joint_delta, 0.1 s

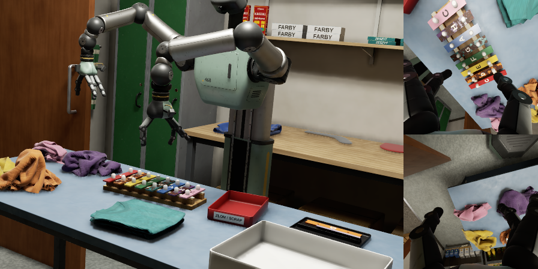R joints -7 123 -4 105 -69 29 22, 413 -537 1076, 0 0 -100, 0 100 0, 107, tips 0 -65 145, 23 102 129, 0 60 147, -23 102 129. L joints 112 21 -116 93 -71 22 -41, 554 106 1002, -3 -1 -100, 93 -36 -2, 82, tips 0 55 146, 23 -103 129, 0 -45 147, -23 -103 129. Torso joints 755. Base. Camera 1764 1395 1380, -73 -66 -19, -68 73 8

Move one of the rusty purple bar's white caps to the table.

R500500500500500500500494t500502499i500500500m500496499r500500500 L463554485511514459642482t500491499i500500500m500512500r500500500 B500500500
